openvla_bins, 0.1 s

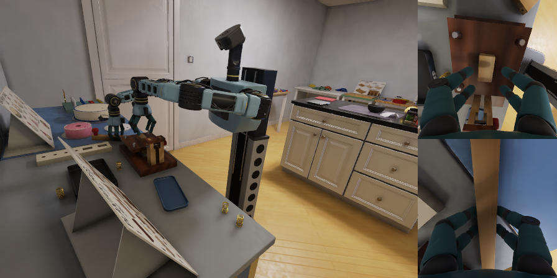R -540 -9 1172, -7 92 38, -3 -38 92, 24, tips 19 -20 129, 19 19 130, -19 20 130, -19 -20 130. L -323 -43 976, -8 92 38, 72 -22 66, 46, tips 19 31 131, 19 -31 131, -19 -31 131, -19 31 131. Base. Camera 494, 7 -92 -38

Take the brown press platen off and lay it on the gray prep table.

128 128 128 128 128 128 21 128 128 128 128 128 128 128 128 128 128 128 128 128 134 130 127 129 128 105 128 128 128 128 128 128 128 128 128 128 128 128 128 128 128
